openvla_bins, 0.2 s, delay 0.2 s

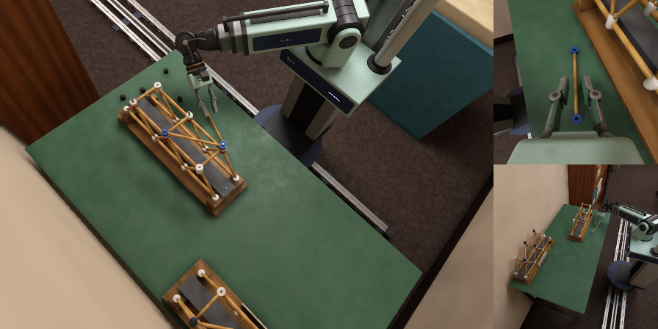R -128 -188 1098, 27 89 36, -88 38 -27, 24. Base. Camera 1012, 12 -38 -92

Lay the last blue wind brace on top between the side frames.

129 130 127 128 128 128 63 128 128 128
